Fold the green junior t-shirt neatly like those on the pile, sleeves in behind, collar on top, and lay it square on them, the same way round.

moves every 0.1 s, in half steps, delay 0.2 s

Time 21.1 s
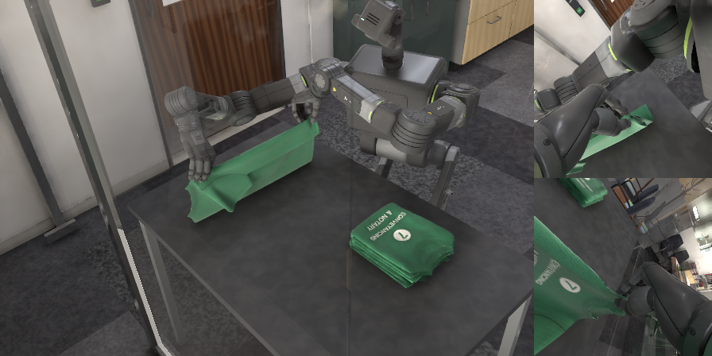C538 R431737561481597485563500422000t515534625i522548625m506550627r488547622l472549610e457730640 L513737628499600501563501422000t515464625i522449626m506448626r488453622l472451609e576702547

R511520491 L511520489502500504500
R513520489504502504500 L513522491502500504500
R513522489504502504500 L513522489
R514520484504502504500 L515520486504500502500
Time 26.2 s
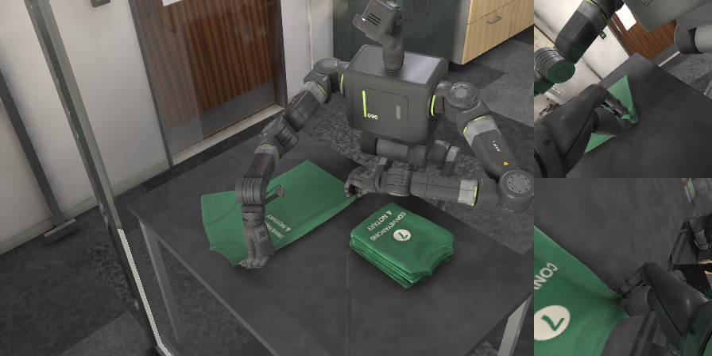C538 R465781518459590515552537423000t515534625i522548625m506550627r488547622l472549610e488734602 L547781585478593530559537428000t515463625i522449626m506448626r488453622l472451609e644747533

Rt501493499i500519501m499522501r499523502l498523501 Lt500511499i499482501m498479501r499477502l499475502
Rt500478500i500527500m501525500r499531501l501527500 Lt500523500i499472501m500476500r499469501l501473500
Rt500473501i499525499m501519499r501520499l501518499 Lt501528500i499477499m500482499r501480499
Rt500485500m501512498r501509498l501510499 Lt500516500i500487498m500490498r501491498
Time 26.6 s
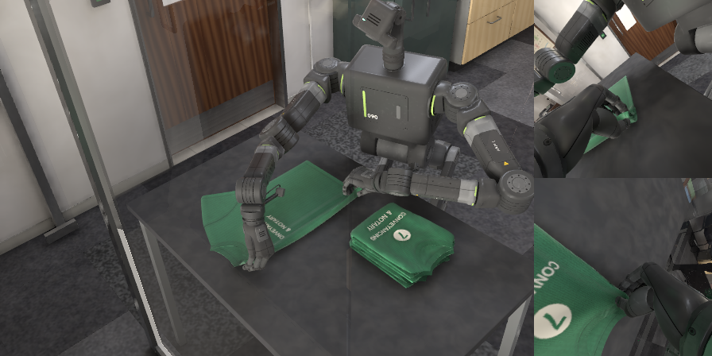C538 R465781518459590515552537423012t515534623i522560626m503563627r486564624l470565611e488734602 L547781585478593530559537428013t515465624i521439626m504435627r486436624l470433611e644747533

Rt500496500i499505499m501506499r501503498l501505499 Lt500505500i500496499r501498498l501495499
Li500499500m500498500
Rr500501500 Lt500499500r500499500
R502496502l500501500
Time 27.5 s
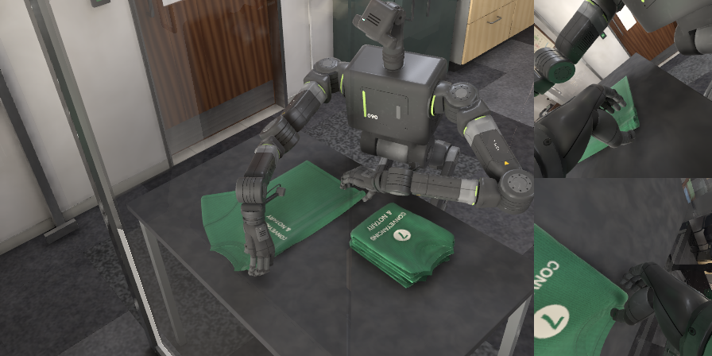C538 R465780517459590515552536423051t515514625i521581626m504579625r487580622l472582609e489733601 L547780584478593529559537428050t515486624i521421625m504420625r487420622l472418609e644746533

R498462504491498493500 L498462504491500493500
R497458508489498491500 L497458508489500491500e474460487
R493460513489496491500 L495458509489500491500e472454485
R493460513489496491500 L493460511489500491500e468458487
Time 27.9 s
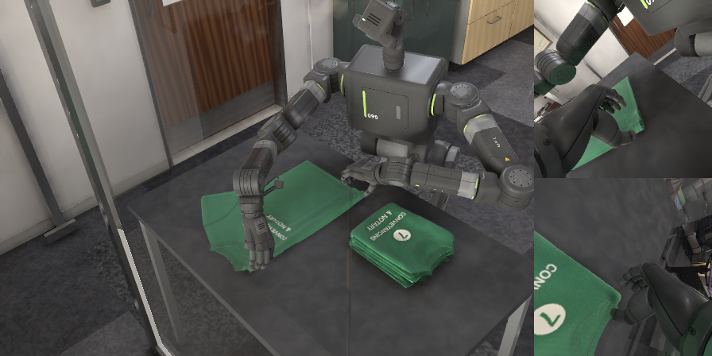C538 R466772517463593509555529422051t515514625i521580626m504579625r487580622l472582609e485732604 L547772584482595524561530426050t515486624i521421625m504420625r487420622l472418609e641739530

R491464513489496491500 L491466513489500491500
R490470515489498491500 L490470515489500491500
R488476519491498489500 L488476519489500491500
R483478526491496489500 L483478524489500491500
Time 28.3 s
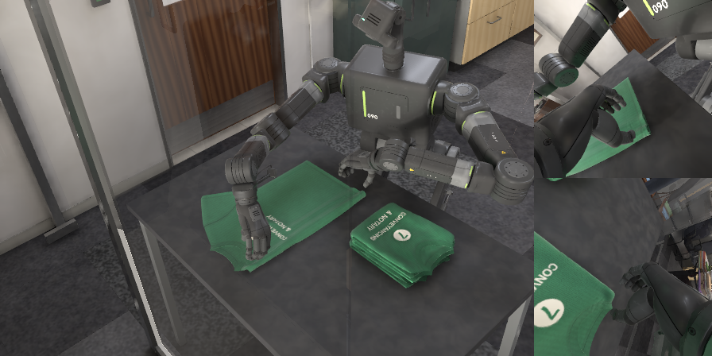C538 R464765518469595501558520421051t515514625i521580626m504579625r487580622l472582609e480733608 L546765585488598516562520424050t515486624i521421625m504420625r487420622l472418609e634731528

R481478528491496491500 L479480526489500493500
R477482533491498491500 L477482529489500493500
R477484533493498491500e471506531 L477486531489500493500
R476488535493498491500 L475488531491500493500
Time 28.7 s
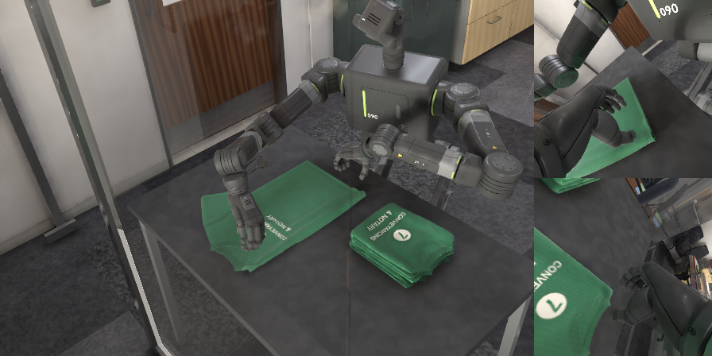C538 R462762522475597495561512421051t515514625i521580626m504579625r487580622l472582609e476735612 L543762589493599510563512423050t515486624i521421625m504420625r487420622l472418609e627727527

R477490533493498493500 L475492531493500495500
R479492530493498493500 L477494529493500495500
R483494526495498494500 L483496526494500497500
R490498517498498496500 L490496517496500498500
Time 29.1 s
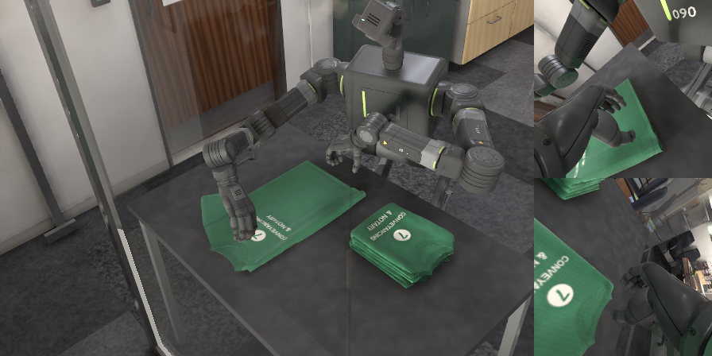C538 R456759529481598489562503422051t515514625i521580626m504579625r487580622l472582609e469738620 L538760595499600503563503423050t515486624i521421625m504420625r487420622l472418609e612720528

R497498508
hold
L504498500500500500500
hold
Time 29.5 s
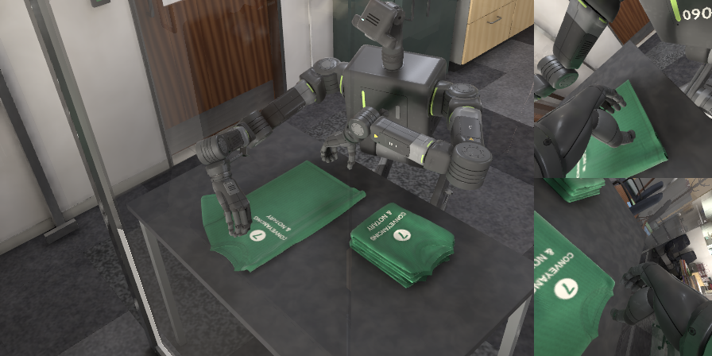C538 R454759532484598487563500423051t515514625i521580626m504579625r487580622l472582609e468739622 L535759598500600500563500423050t515486624i521421625m504420625r487420622l472418609e609719529

hold
hold
R504496500
hold
R504498500
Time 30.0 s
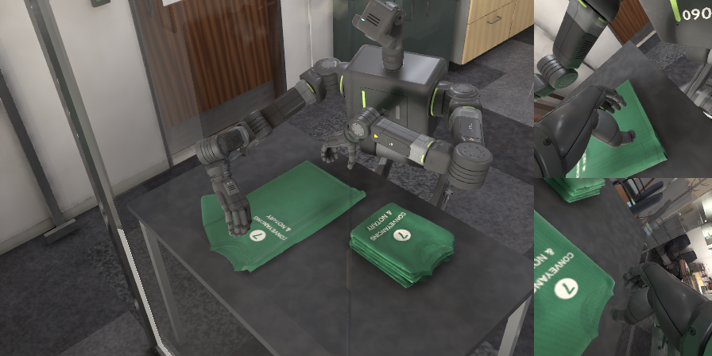C538 R454759532484598487563500423051t515514625i521580626m504579625r487580622l472582609e468739622 L536759598500600500563500423050t515486624i521421625m504420625r487420622l472418609e609719529

hold
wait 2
R499498506 L499498506e494494503
R495498513 L495500511e488494503
R488500519500500498500 L490502517e481496506
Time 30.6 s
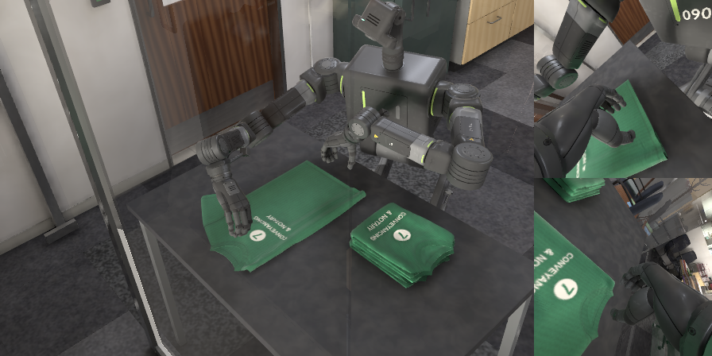C538 R454759531484598487563500423051t515514625i521580626m504579625r487580622l472582609e468739622 L536759598500600500563500423050t515486624i521421625m504420625r487420622l472418609e609719529

R484504524 L484506522e475502507
R481506528502500496500 L481508528e467502510
R481512532 L479510530e463504510
R479514532502500496500 L477514533e461506512
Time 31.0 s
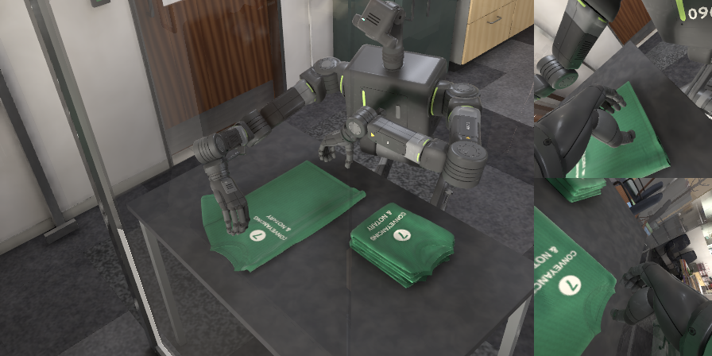C538 R452760534485598487563500423051t515514625i521580626m504579625r487580622l472582609e467739624 L533760600500600500563500423050t515486624i521421625m504420625r487420622l472418609e605718530

R478516535502500496500 L476516535500500502500e459508515
R476518535501500494500 L476520535e461510514
R476524537503500494500 L478524535e462514516
R477526533 L479528532502502502500e466516516
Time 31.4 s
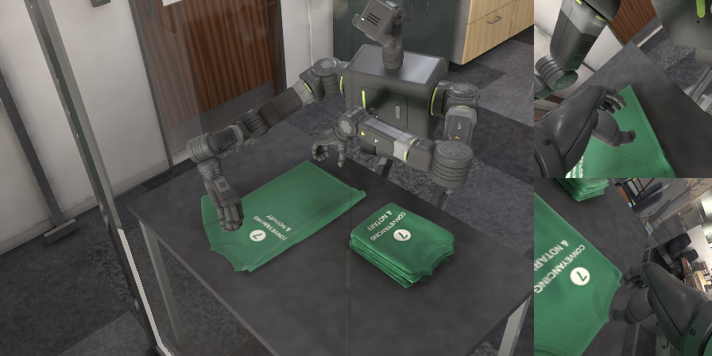C538 R447764542488599488563499423051t515514625i521580626m504579625r487580622l472582609e464743630 L528764608500600500563500423050t515486624i521421625m504420625r487420622l472418609e595719533

R481528530502500496500 L479530530
R483530528501500494500 L481532526
R485530526501500494500 L484530524
R486534524 L488532521
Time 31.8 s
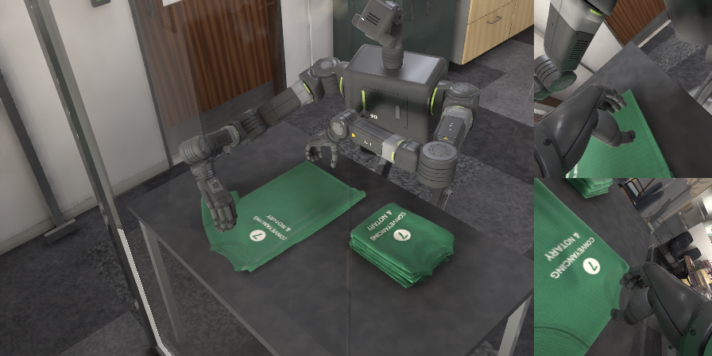C538 R442769548492599490563497422051t515514625i521580626m504579625r487580622l472582609e463745634 L523770614500600501563501422050t515486624i521421625m504420625r487420622l472418609e588722536

R488534521 L490534519
R492534517 L492536515
R495532513 L493534511
R499530508 L497528506
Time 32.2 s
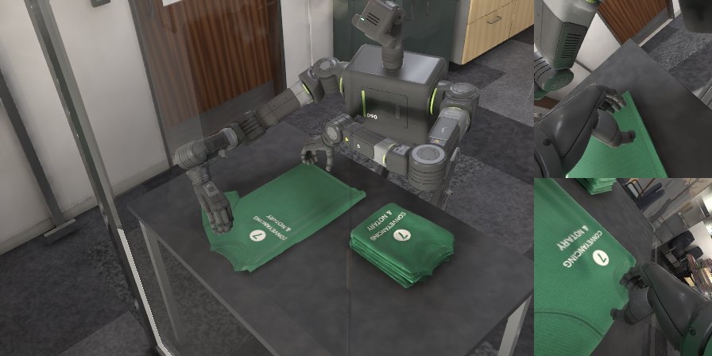C538 R439777553494599490563496422051t515514625i521580626m504579625r487580622l472582609e462749638 L520777618500600501563501422050t515486624i521421625m504420625r487420622l472418609e584727539

R500524504 L500524504
R502518502 L502518502
R502512500 L502514500
hold
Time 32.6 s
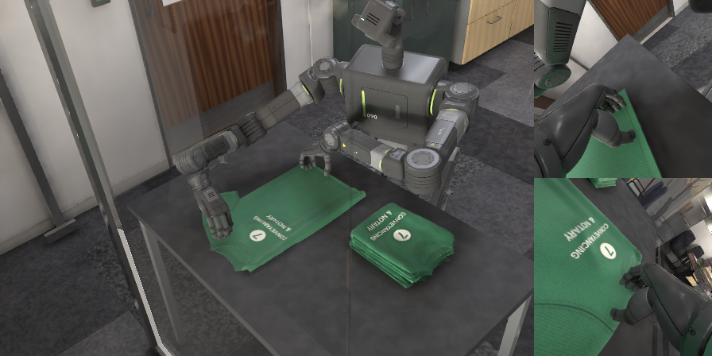C538 R438782554494599490563496422051t515514625i521580626m504579625r487580622l472582609e463751639 L519782619499600501563501422050t515486624i521421625m504420625r487420622l472418609e584730540

hold
R504504498t500503500i500497500m500497500r500497500l500498500 L504502498t500497500i500503500m500503500r500503500l500502500
R506502495t500505500i500495500m500495500r500495500l500495500 L506502495t500495500i500505500m500505500r500505500l500504500
R508502495i500495500r500495500 L507502493i500505500r500505500l500504500
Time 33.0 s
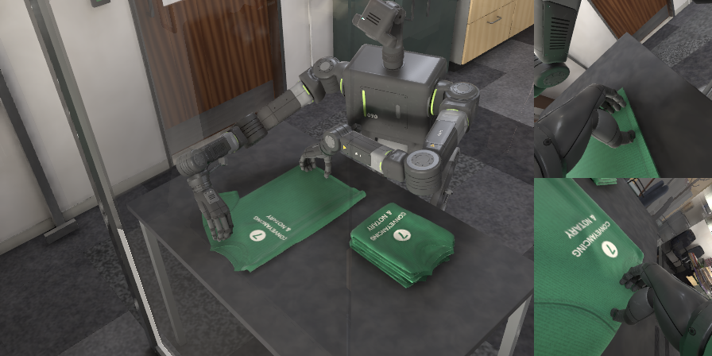C538 R438784554494599490563496422051t515514624i521580626m504579625r487580622l472582609e463751639 L519784619499600501563502422050t515486624i521421625m504421625r487420622l472418609e584731540

R509502493i500494500m500495500r500495500l500495500 L507502493t500495500i500505500m500505500r500506500l500504500
R509502493t501505500i500494500m500495500r500494500l500495500 L508502495t500496500i500505500m500505500r500506500l500504500
R509502493i500494500m500495500r500494500l500495500 L506502495t500496500i500505500m500505500r500506500l500504500
R507502493t501505500i500493500m500495500r500494500l500495500 L506502495t500496500i500505500m500505500r500506500l500505500
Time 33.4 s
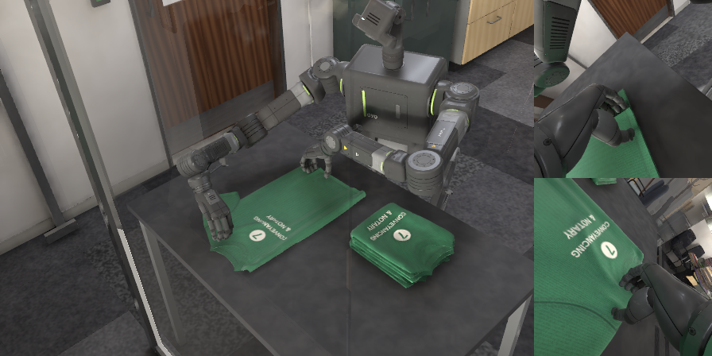C538 R439784553493599490563497422043t514516624i521574626m504574625r487574622l472577609e463751638 L519784618499600501563502422041t515482624i521426625m504426625r487426622l472423609e585731539

R507502493t501505500i500493500m500495500r500494500l500495500 L507502493t500496500i500505500m500505500r500506500l500505500
R508502495t501505500i500493499m500495500r500494500l500495500 Lt500496500i500505500m500505500r500506500l500505500
R510502495t500505500i500493499m500495500r500494500l500495500 L508502495t500496500i500505500m500505500r500506500l500505500
R510502495t500506500i500494500m500495500r500494500l500495500 L508502495t500496500i500505500m500505500r500506500l500505500
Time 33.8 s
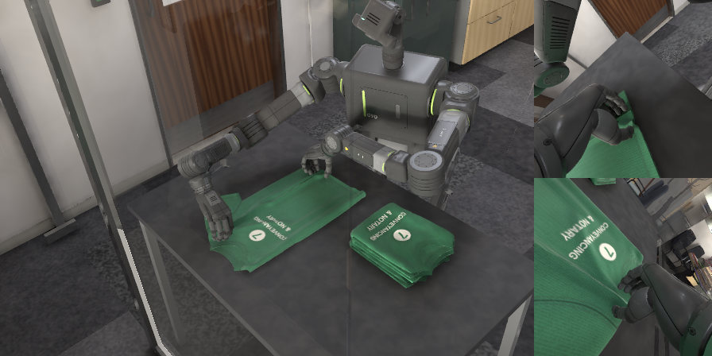C538 R440784551494599490563496422030t515521625i521565626m504566625r487565622l472569609e464751637 L520784617499600501563502422029t515477624i521433625m504433625r487435622l472430609e586731538

R509502493t500506500i500495500m500495500r500494500l500495500 L507502493t500496500i500506500m500505500r500506500l500505500
R507502493t501506500i500495500m500495500r500494500l500494500 L507502493t500496500i500506500m500505500r500506500l500506500
R507502493t501506500i500494500m500495500r500494500l500494500 L508502495t500496500i500506500m500505500r500506499l500506500
R508502495t501506500i500495500m500495500r500494500l501494500 L508502495t500496500i500506500m500505500r500506499l500506500
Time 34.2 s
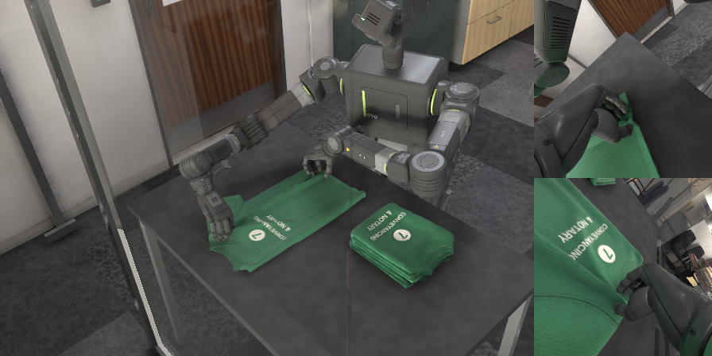C538 R441784550494599490563496422017t514526625i521558625m504560625r487558622l472563609e464751636 L521784616499600501563502422018t515472624i521439626m504439625r487443622l472436609e587731538

R508502495t500506500i500494500m500495500r500494499l501494500 L508502495t500495500i500506500m500505500r500506500l501506500
R510502495t500507500i500494499m500495500r500494499l500494500 L507502493t500495500i500507499m500505500r500505500l501506500
R509502493t500507500i499494499m500495500l500494500 L507504493t500494500i500507499m500505500r500504500l500506500
Rt500508500m500495500l500495500 Lt500494500i500506499m500506500l500506500
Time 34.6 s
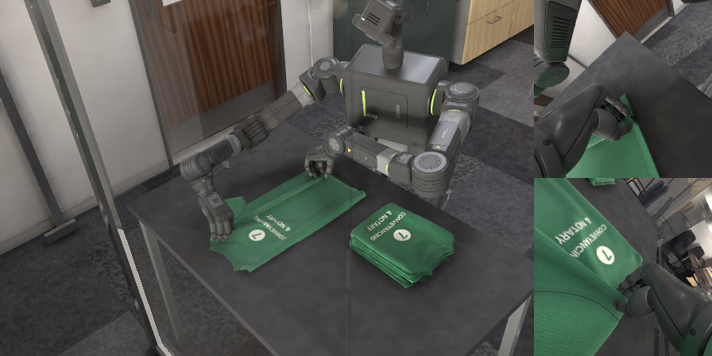C538 R442784549494599490563496422005t515532625i522552626m504554625r487550622l473555609e464751635 L522784615499600502563502422008t515468625i521446626m504445625r487450622l472444610e588731537

Rt501505499i499498499 Lt500493500m500506500
Rt502518494i499492496m500495497 Lt500496499i500503499m500501499
Rt504530487i498485493m500492495 Lt501483494i499510496m501505497
Rt505539482i498481491m501490494 Lt503471488i498517493m501508496
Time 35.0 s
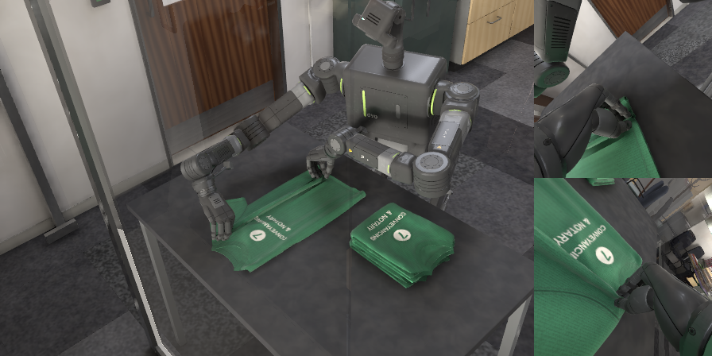C538 R442783548494599490563496422001t514534626i521549625m504550626r487547621l472549610e465751635 L522784615499600502563502422002t515466626i521449626m503450626r487452622l472450610e589731537

Lt504463483i497521490m501511495
hold
hold
L504504500
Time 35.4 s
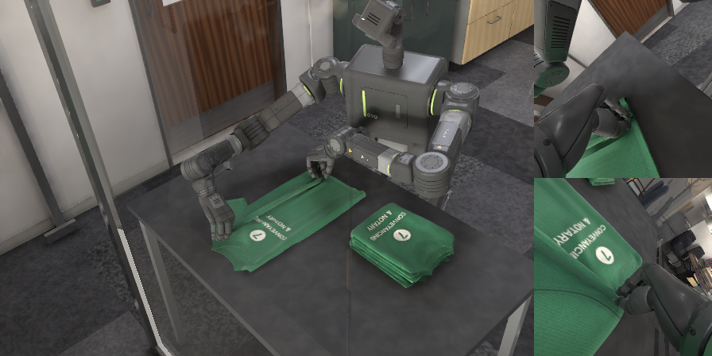C538 R442784548494599490563496422000t514536625i522548625m506550626r487547621l472549609e465751635 L522784615499600501563502422000t514465625i520450626m504450626r487452622l472451610e589731537

hold
R502498500 L504500500
R504492500 L504494500e500490498
R504484500 L506486499
R506478499 L506480499
R506474497 L508476497
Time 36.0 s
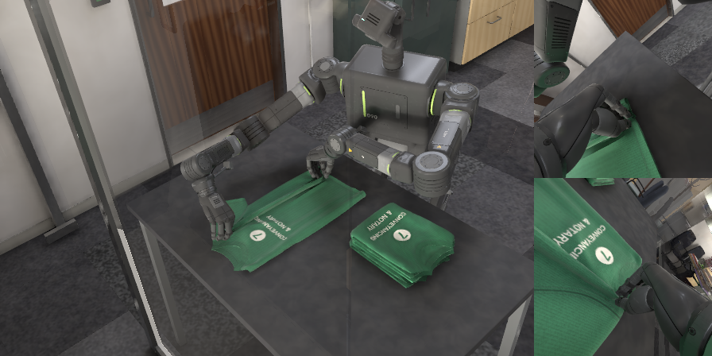C538 R443783548494599490563496422000t514536625i521548625m506550626r487547621l472549609e464751635 L522783615499600501563501422000t515464625i521450626m503449626r487452622l472451610e589729537

R508476495 L508478495
R507478493 L507480493
R509484493 L507482493
R506488495 L506488495
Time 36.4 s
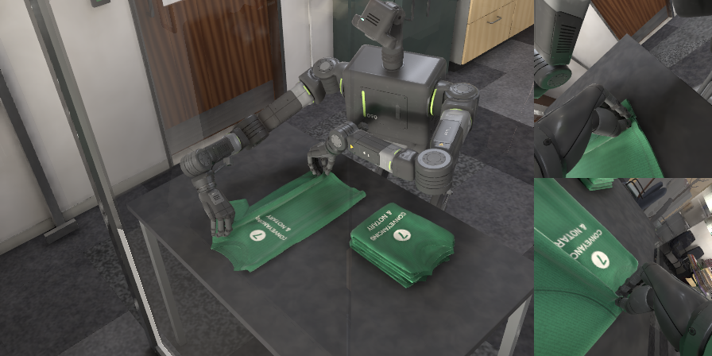C538 R443778547494599490563496422000t514536625i521548625m506551626r487547621l472549609e464749634 L523779614499600501563502422000t515464625i521450626m503449626r487453622l472451610e590727536

hold
hold
hold
R508488495 L508490495
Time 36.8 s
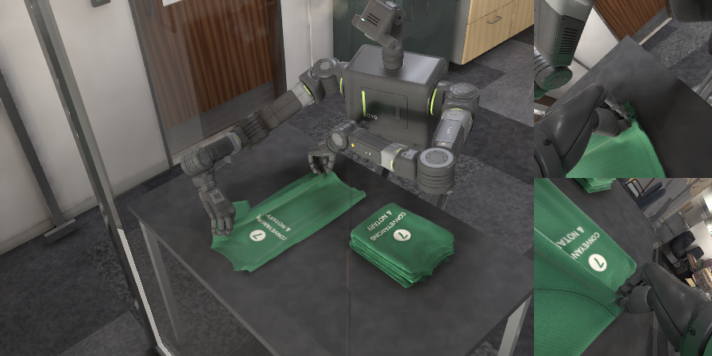C538 R444777547494599490563496422000t514536625i521548625m506551626r487547621l472549609e464749633 L524777613499600501563501422000t515464625i521450626m503449626r487453622l472451610e591726535

R513480489 L513480491
R516474484498500502500 L514474484498500500500
R518474484496500502500 L516474484498500498500
R518472482496500502500 L516474482
R518470482496500502500 L518470480498500498500
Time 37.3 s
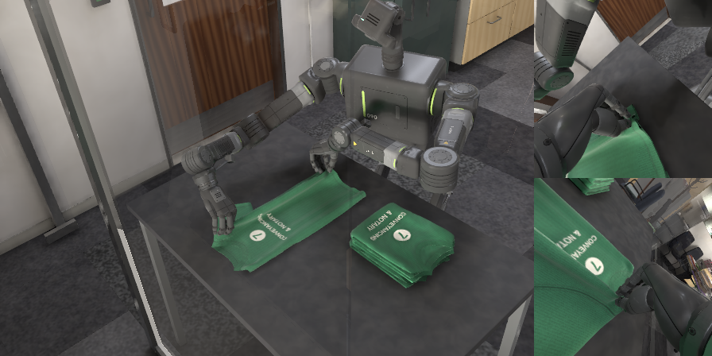C538 R445775545493599490563496422000t514536625i521548625m506551626r487547621l472549609e465747632 L525774611499600501563501422000t515464625i521450626m503449626r487453622l472451610e593724534

R520468480 L520468478
R522466478496500502500 L522468478498500498500
R523466475496500502500 L522468478
R523466475496500502500 L523468473498500498500
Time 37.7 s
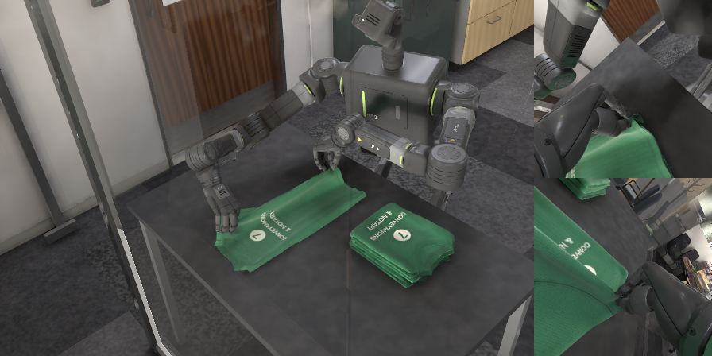C538 R449768540492599487563495422000t514536625i521548625m506551626r487547621l472549609e466745628 L529768606500600500563499422000t515464625i521450626m503449626r487453622l472451610e598720532

R523464473496498502500 L523466473e533478490
R525466473494498503500 L523466473498500498500
R527464471494500505500 L525464471498500498500
R525466473 L525466471498500496500
